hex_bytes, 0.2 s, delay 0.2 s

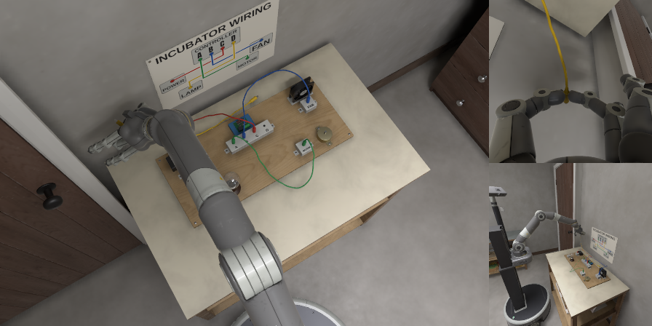R -348 1186 544, -63 70 32, -48 -3 -88, 4, tips 0 -21 158, 30 97 175, 0 6 161, -30 98 175. Base. Camera 1453, 0 94 35, 100 0 0

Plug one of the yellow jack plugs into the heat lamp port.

64C8106958226BF820FF8800800800800800800800800800800800800800800800
